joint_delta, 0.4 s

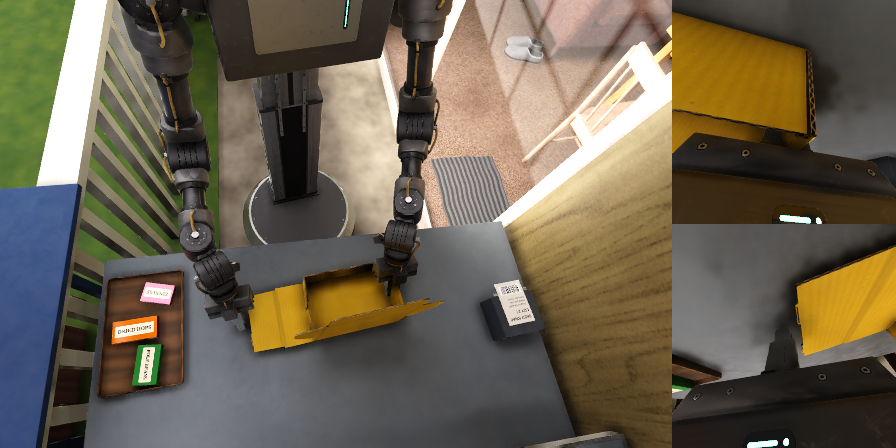R joints 8 7 2 81 -22 -57 25, 563 -290 24, 50 7 -86, 5 99 10, 0. L joints 18 5 -28 73 -9 -61 36, 583 132 22, 44 -7 -89, 5 100 -6, 9. Torso joints 920. Base. Camera 742 -162 1023, -36 18 -91, 28 96 8

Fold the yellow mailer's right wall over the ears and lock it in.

R496479501533493479513500 L499501498499503508501491 B500500500
